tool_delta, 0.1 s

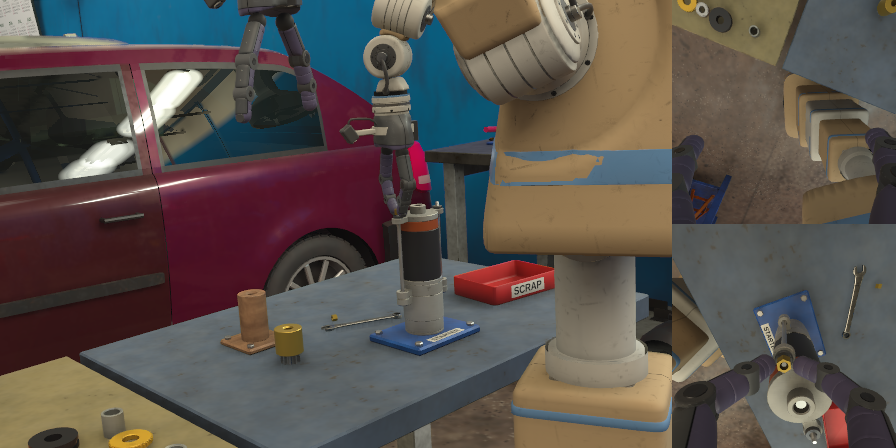R 82 238 1311, 0 100 0, -33 0 94, 14, tips 0 -15 146, 0 15 146. L -67 44 929, 0 100 0, 43 0 90, 126, tips 0 75 146, 0 -74 147. Base. Camera 470, -1 19 98, 100 7 0

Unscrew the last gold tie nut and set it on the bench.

R500500499500500553502t500499500i500501500 L500500500500500500500 B500500500
